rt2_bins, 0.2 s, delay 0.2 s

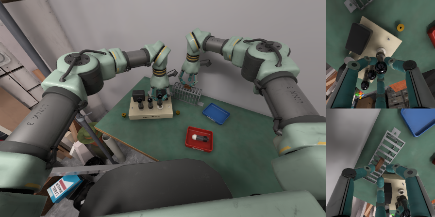R 662 -213 148, 8 -4 -100, -84 53 -10, 30, tips 0 -23 147, 20 11 146, -20 11 146. L 572 -40 132, 0 0 -100, -55 -83 0, 22, tips 0 18 146, 15 -9 146, -18 -10 146. Base. Head -6 50. Camera 95 -3 608, 64 -7 -77, -11 -99 0

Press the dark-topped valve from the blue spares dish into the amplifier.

0 128 128 128 128 128 128 202 128 128 128 128 128 128 128 128 128 128 127 123 128 130 128 243 128 128 128 128 128 128 128 128 128 128 128 128 128 128
